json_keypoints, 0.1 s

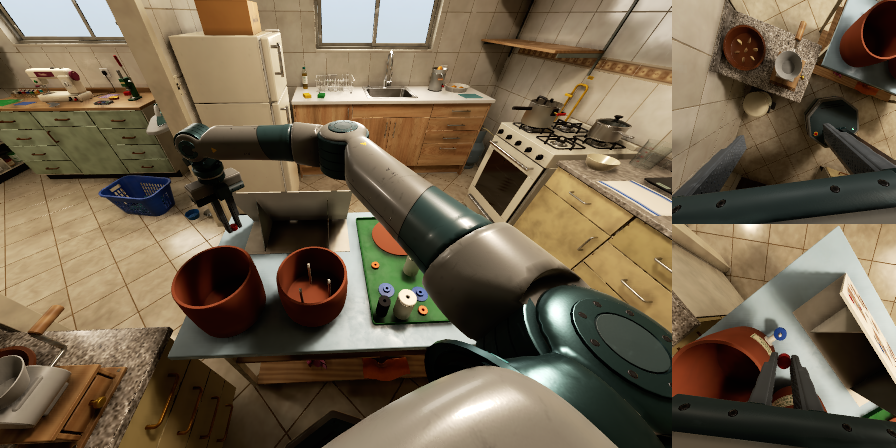R 715 -24 216, -2 0 -100, 29 -96 0, 21. L 366 485 500, 0 0 -100, 0 -100 0, 128. Base. Head -31 43. Camera 126 -39 692, 63 -38 -68, -51 -86 0
{"right": {"points": [717.7, -23.6, 336.2, 709.5, -4.4, 216.3, 721.2, -43.5, 216.1]}, "left": {"points": [366.1, 484.9, 620.1, 366.1, 410.8, 500.2, 365.9, 558.8, 500.1]}, "base": [0.0, 0.0, 0.000], "head": [-0.538, 0.752]}

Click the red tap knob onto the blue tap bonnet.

{"right": {"points": [726.6, -5.4, 271.3, 722.8, 4.4, 151.4, 728.4, -15.3, 151.3]}, "left": {"points": [366.2, 484.3, 620.2, 366.2, 410.3, 500.2, 366.0, 558.3, 500.2]}, "base": [0.1, 0.0, 0.000]}
